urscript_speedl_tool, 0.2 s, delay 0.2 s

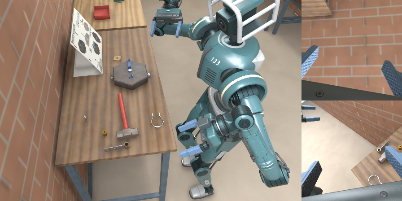R 62 653 989, -23 44 -87, -93 18 33, 110. L 109 730 470, -84 54 -6, -7 -21 -97, 110. Base. Camera 1138, 0 75 67, 100 0 0

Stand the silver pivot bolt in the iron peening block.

speedl(in_tool([0.000, 0.000, 0.000, 0.00, 0.00, 0.00]), a=5) # right
rq_move(0) # right
speedl(in_tool([0.000, 0.000, 0.000, 0.00, 0.00, 0.00]), a=5) # left
rq_move(0) # left
set_base([0.018, 0.044, 0.05])
